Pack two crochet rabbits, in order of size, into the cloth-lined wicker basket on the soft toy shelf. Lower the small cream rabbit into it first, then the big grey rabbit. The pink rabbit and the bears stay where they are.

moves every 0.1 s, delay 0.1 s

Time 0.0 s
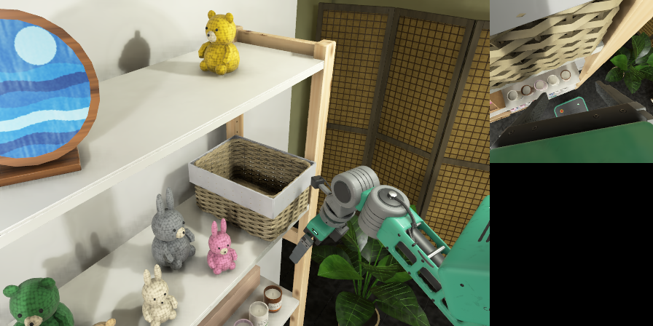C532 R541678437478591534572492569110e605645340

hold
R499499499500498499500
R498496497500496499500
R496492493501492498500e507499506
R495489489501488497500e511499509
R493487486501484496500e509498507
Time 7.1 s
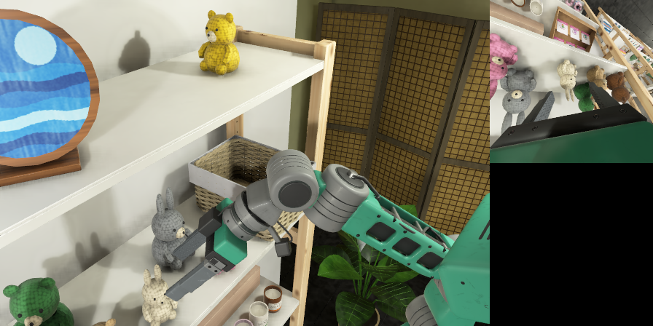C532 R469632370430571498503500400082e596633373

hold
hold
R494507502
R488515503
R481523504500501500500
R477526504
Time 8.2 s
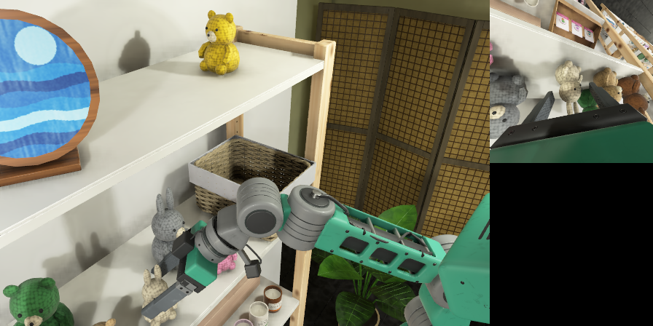C532 R457646371429571499502500400079e591633373

hold
hold
R500499500500500500465
hold
R500500500
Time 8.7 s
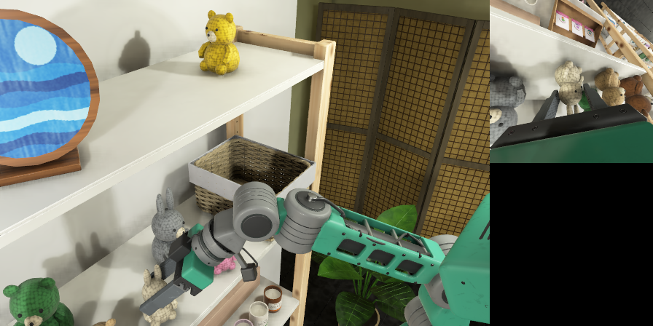C532 R456647372429570499502500400048e590633373

hold
hold
hold
hold
hold
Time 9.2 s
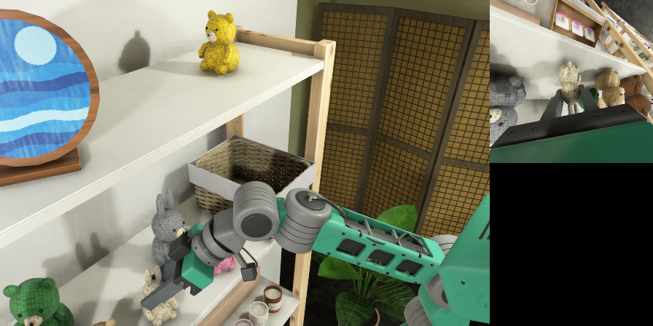C532 R456647372429570499502500400034e591633373

hold
hold
R500493500
R500485501
R502473505500501501500
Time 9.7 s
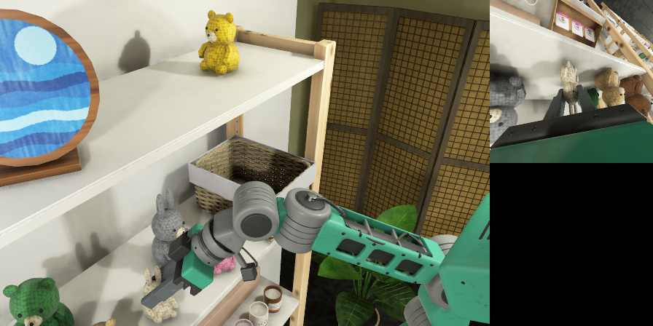C532 R456645371429571499502500400029e589633373

R506465510500503502500
R511460517500504503500
R515458523500506504500
R519460529500508505500
R521463533501508505500
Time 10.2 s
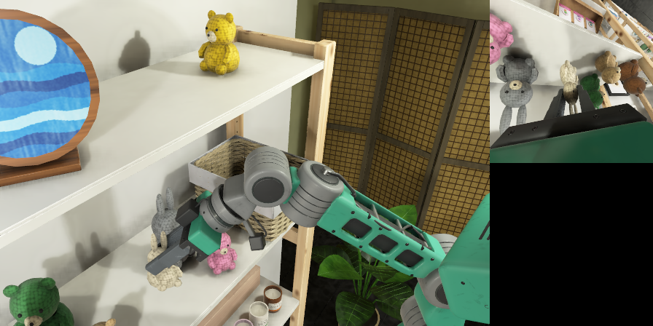C532 R461627379426567504495500400028e589632373

R523467538501509505500
R523472541501511505500
R524476544501512506500
R525479547502513505500
R525484551502514505500
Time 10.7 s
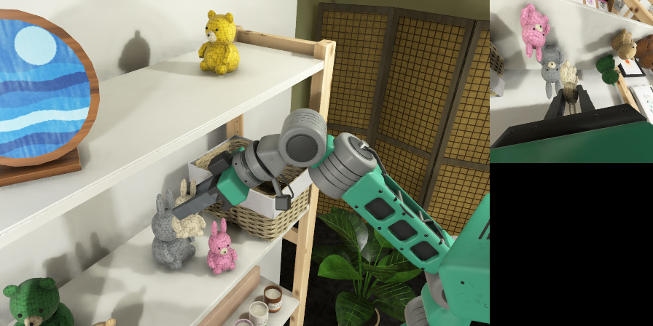C532 R473612398422560518477499403028e594633370

R522488552502514504500
R520493550502514503500
R518495545501512502500
R514498535501509502500
R509500525501506501500
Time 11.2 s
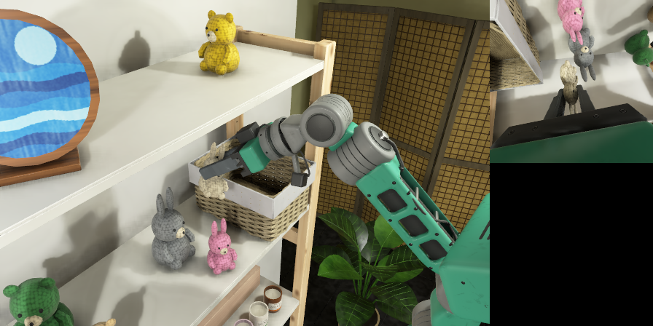C532 R483607420424555536457500410028e596633367

R505501515
R502500507500501500500
hold
R501500500
R501500500500500500500
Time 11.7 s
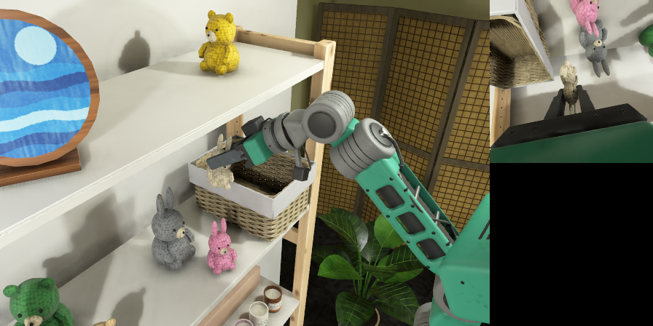C532 R484607425426554539453500412028e595633366

hold
hold
R504501508500502500500
R508501518500505501500
R514501530500508501500
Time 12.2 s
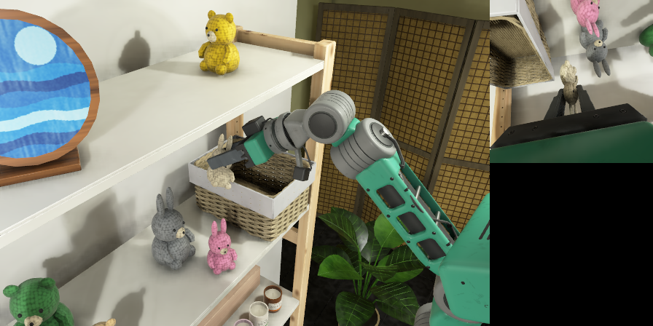C532 R486607427427554541451500413028e595633366

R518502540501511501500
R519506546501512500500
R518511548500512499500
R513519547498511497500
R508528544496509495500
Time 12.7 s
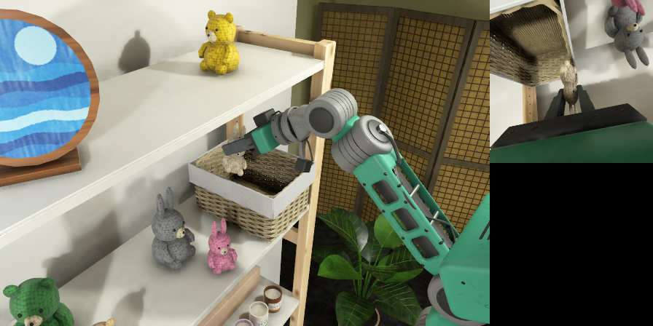C532 R494610447435554554436500423028e592633365

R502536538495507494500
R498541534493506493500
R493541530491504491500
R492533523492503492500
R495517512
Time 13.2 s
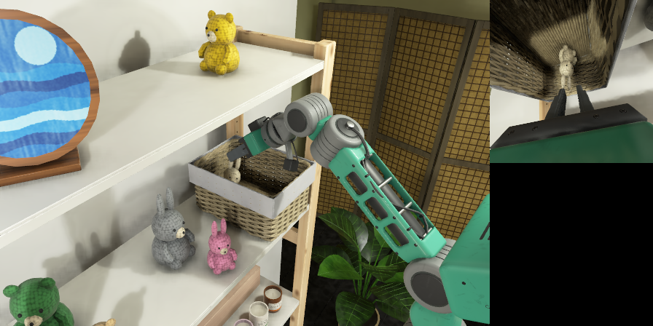C532 R493629465448568552429500430026e582632374

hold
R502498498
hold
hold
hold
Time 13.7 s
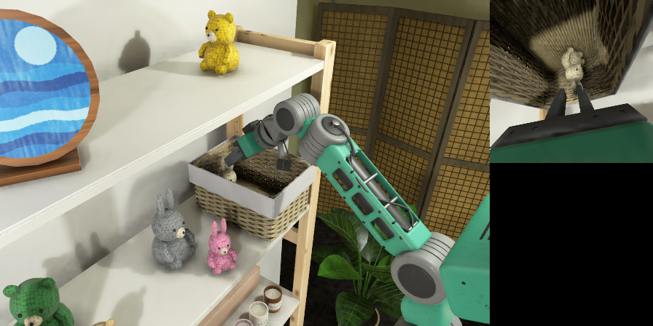C532 R492631467450570551428500430026e581632375

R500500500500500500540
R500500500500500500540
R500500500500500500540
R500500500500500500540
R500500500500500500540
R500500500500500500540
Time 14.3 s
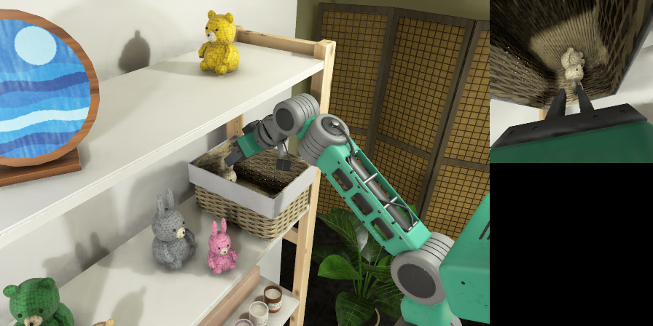C532 R492631466450570551428500430026e581632375

R500500500500500500540
R500500500500500500540
hold
hold
hold
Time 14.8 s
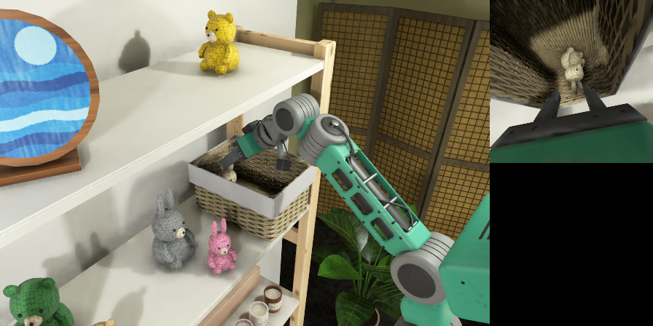C532 R492631467450570551428500430061e581632375

hold
hold
R499505500499500499500
R497511499497500498500
R495517498493501496500
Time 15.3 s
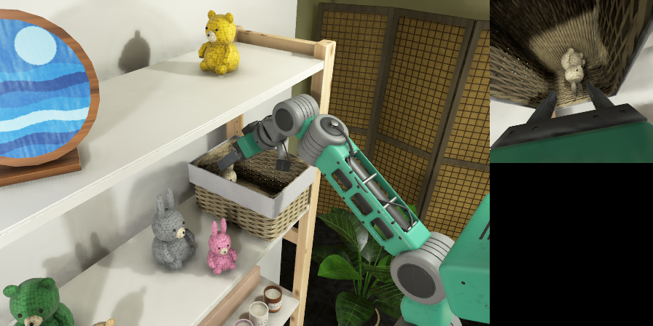C532 R492633466451571550428499431070e581632375

R494521498490502494500
R494523499489501491500
R494522501489499489500
R495513501491498490500
R495504501493497491500
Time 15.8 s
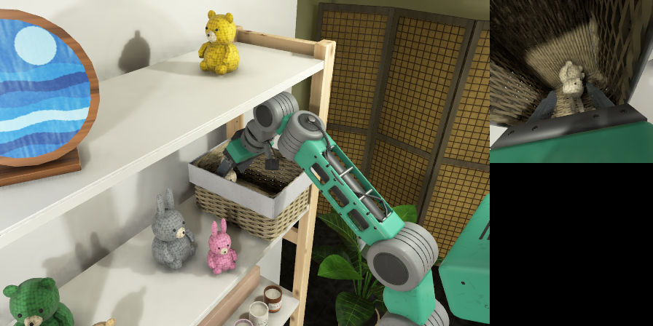C532 R489643466463585537428498431070e570634385

R497501498495497493500
R498505497497498496500
R499508497
R500508498
R500506500
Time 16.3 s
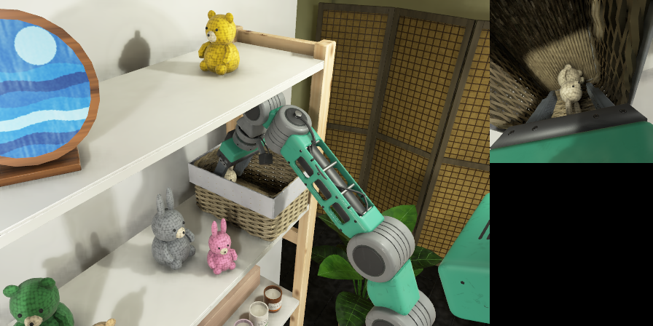C532 R488646465468589531430499429070e566635389

hold
hold
R500500499500500500460
R500500500500500499460
R500500500499500499460
R500500500499500500460
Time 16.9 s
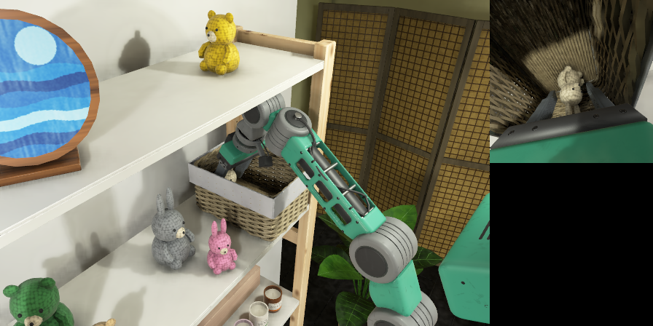C532 R488646465468589531430500429061e566636390

hold
hold
hold
hold
hold
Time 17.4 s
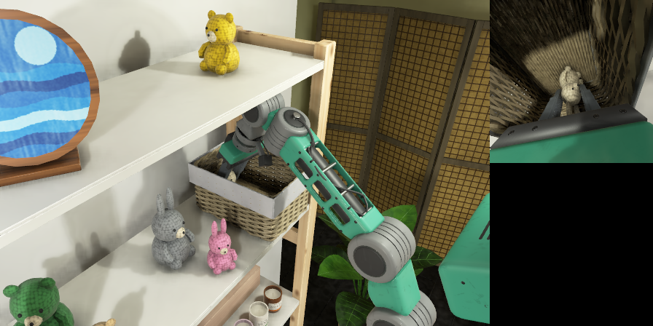C532 R488646465468590531430499429036e566636390

hold
hold
hold
hold
hold
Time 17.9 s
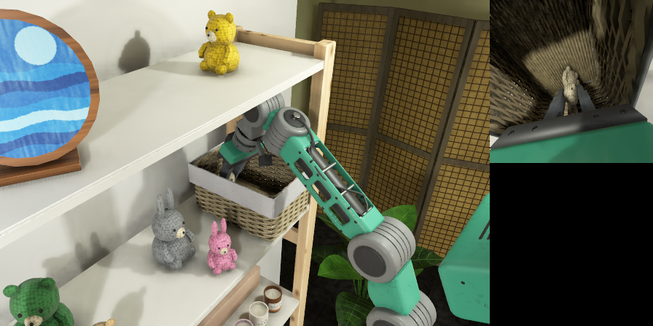C532 R488646465468590531430499429028e566635390

R502497500
R505494499499501499500
R511496496497503498500
R517501494496504497500
R522507493495505497500
R523510493495506498500
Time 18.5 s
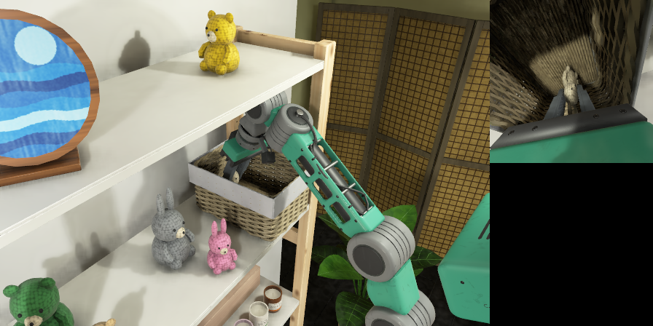C532 R493646463472592528427498432028e567635389

R516508499497506500500
R507506506500506502500
R496504512503503502500
R490502514504499502500
R487497511504495501500
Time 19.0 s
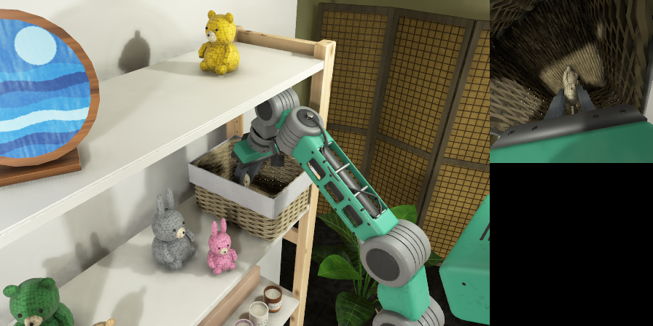C532 R497647464471591530422496438028e570634386

R486491504504493500500
R489491500505493500500
R492496499504495501500
R495503500502497501500
R497506499501499500540
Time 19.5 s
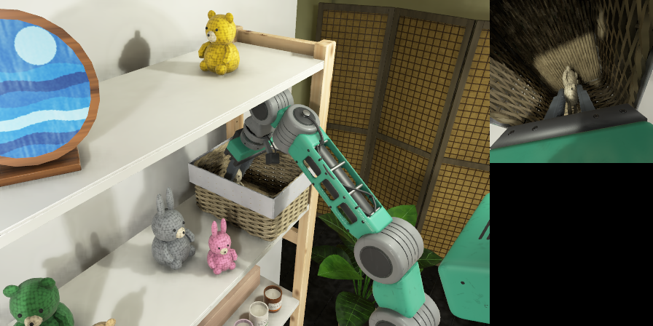C532 R492644466467588533428500431028e569634387

R499505500500500500540
R501502500500500500540
R500500499500500500540
R499500499500500500540
R500500500500500500534
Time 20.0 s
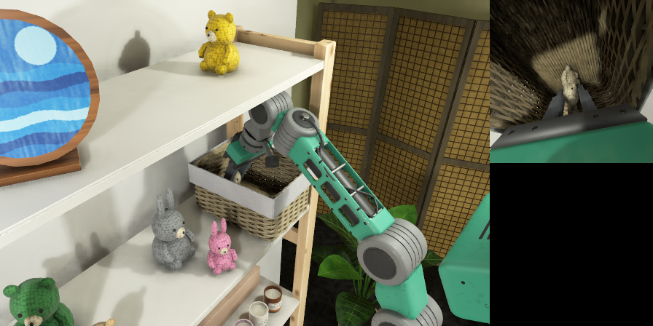C532 R491646466467588533429500430040e569634387

hold
hold
hold
hold
hold
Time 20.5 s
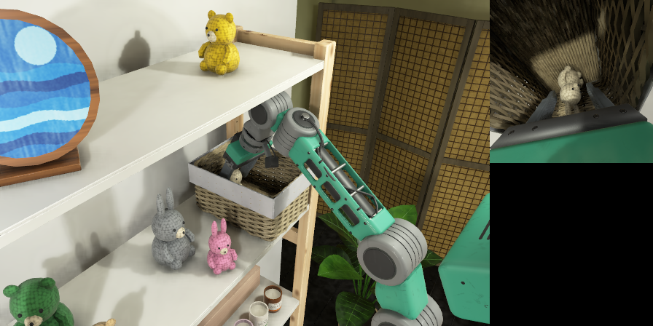C532 R491646466467588533429500430070e570634387

hold
R502492498
R504485496501500501500
R504484496505500505500
R504485497509500508500
R504483496511500511500
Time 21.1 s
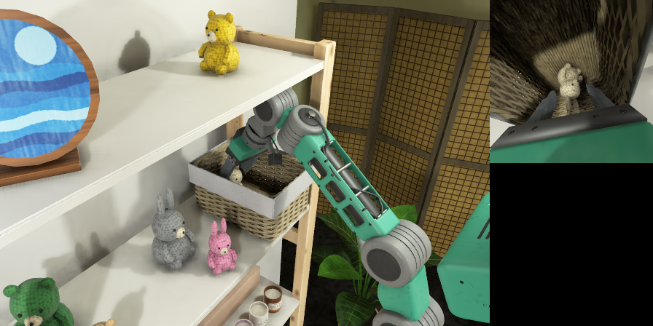C532 R493640464462584539429500430070e574633382

R503479494512500513503
R503471486512499513500
R503463477511497512512
R497464469509495509500
R490472463506492507522
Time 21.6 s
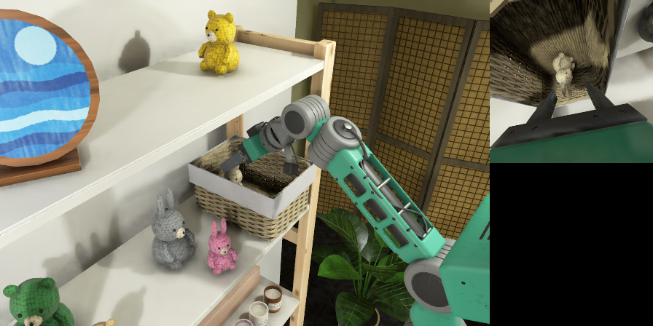C532 R494625456445566551431499427070e588632368

R484483456503489504500
R481491450502487501531
R478497446501485500500
R476502445500485499518
R475506446499485498500
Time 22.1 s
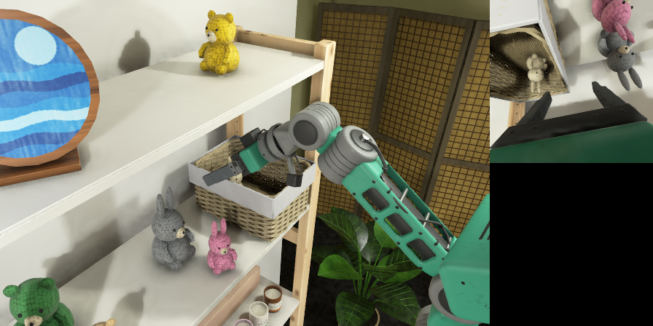C532 R484621432433562540449501414103e595633366

R475508447499485498500
R475510450498486498500
R477510455498488499500
R482509465499491499500
R487507475499493499500
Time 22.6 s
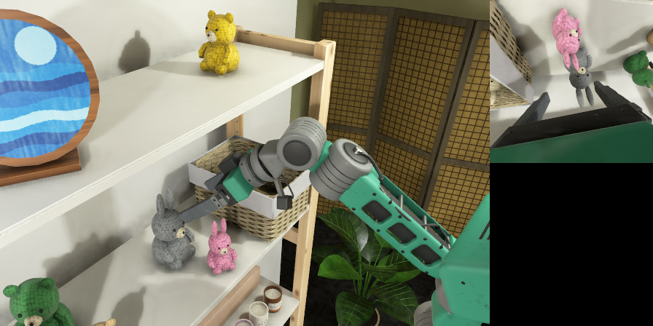C532 R473625409427564525468500405104e596633369

R493504486
hold
hold
hold
R493506502
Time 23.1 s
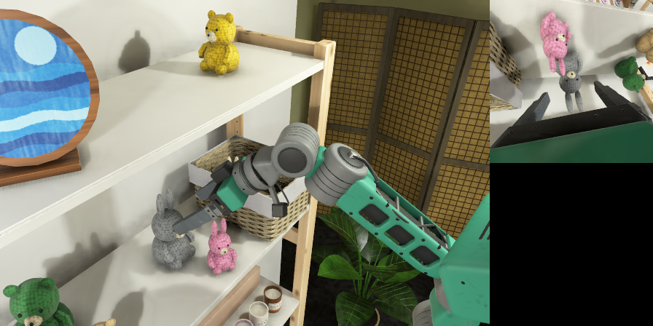C532 R472626406427565522471500404104e595633369

R485513504
R476521506
R473523507
R475522507
R480518507500500500477
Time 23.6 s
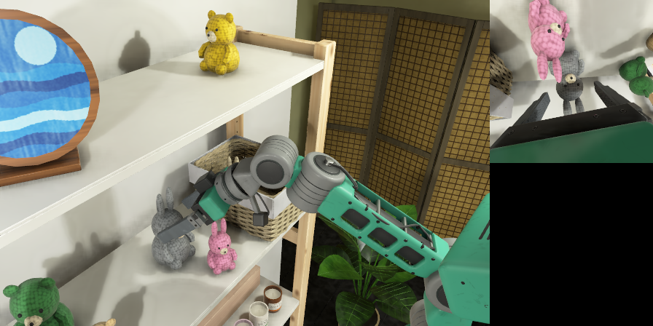C532 R461635409427565522471500404104e590633371

R485513505
R490510503
R494505501
hold
hold
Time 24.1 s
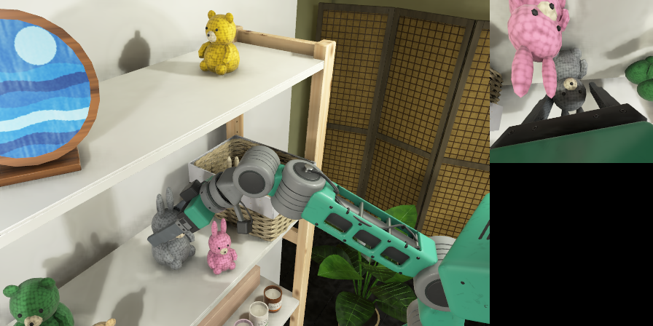C532 R456640410427565522471500404081e587633372

R501500500500500501460
R500500501500500500460
R500500500500500500467
hold
hold
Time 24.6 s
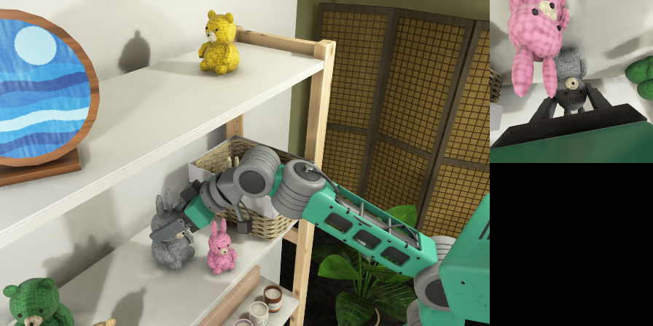C532 R456640410427565522471500404060e587633372

hold
hold
hold
hold
hold
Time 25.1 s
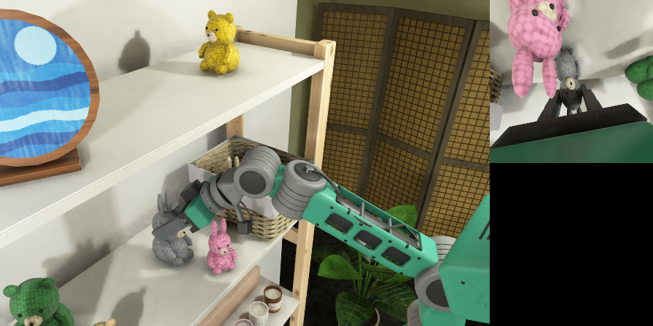C532 R456640410427565522471500404043e587633372

hold
hold
R500492501
R501482501
R504469504501501502500
R509461507501502504500
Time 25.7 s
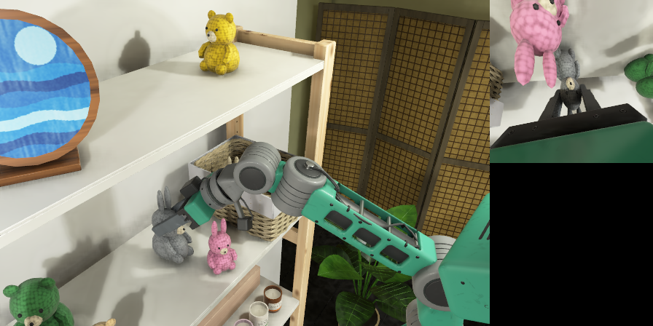C532 R456635411427565522471500404041e585633372

R517454514502504507500
R524455520503506509500
R531457525504508510500
R535460529505509511500
R537465532505510510500
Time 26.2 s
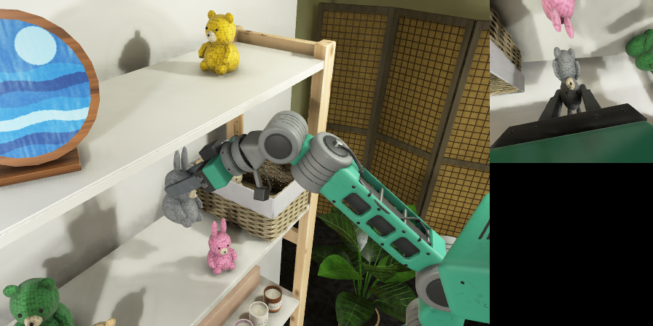C532 R467613419421553532462500407041e591633369

R538471535504511509500
R537478536504512507500
R535485535503512505500
R528493529502510503500
R520497521501507501500
